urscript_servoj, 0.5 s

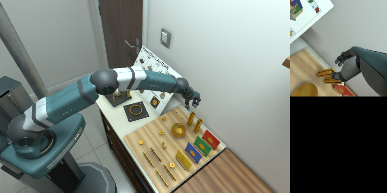R joints -47 59 57 25 -16, 578 556 177, 15 -9 -99, 51 86 0, 31, tips 15 24 124, 24 70 125, 7 70 125. Torso joints 738. Base. Camera 592 -143 943, -27 62 -73, 91 42 3
servoj([-0.8153, 1.0356, 1.0034, 0.4386, -0.2811])
rq_move(172)
set_thumb([0.015, 0.024, 0.124])
set_index([0.024, 0.070, 0.125])
set_middle([0.007, 0.070, 0.125])
set_torso([0.738])
set_base([0.000, 0.000, 0.0000])

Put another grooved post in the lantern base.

servoj([-0.8152, 1.0365, 1.0023, 0.4385, -0.2814])
set_thumb([0.015, 0.023, 0.124])
set_index([0.024, 0.070, 0.126])
set_base([0.031, 0.000, -0.0031])
